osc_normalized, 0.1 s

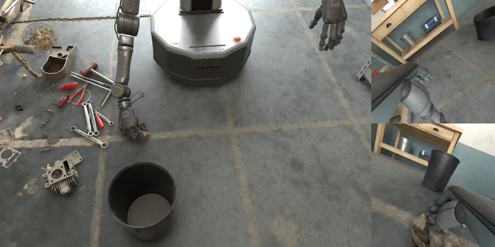R 592 -373 20, 40 26 -88, 91 -1 41, 0, tips 23 51 148, 32 64 151, 6 52 146, -13 52 66, -26 50 60. L 448 408 472, 0 0 -100, -100 0 0, 114, tips 18 13 147, 25 -124 148, 5 -125 149, -15 -125 145, -33 -123 122. Camera 1343 -205 1208, -57 5 -82, 8 100 0

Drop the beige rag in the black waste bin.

[0.056, -0.059, 0.000, 0.000, 0.000, 0.000, 0.99, 0.000, 0.000, 0.000, 0.000, 0.000, 0.000, 0.000, 0.000, 0.000, 0.000, 0.000, 0.000, 0.000, 0.000, 0.000, 0.000, 0.000, 0.000, 0.000, 0.000, 0.000, -1.00, 0.000, 0.000, 0.000, 0.000, 0.000, 0.000, 0.000, 0.000, 0.000, 0.000, 0.000, 0.000, 0.000, 0.000, 0.000]
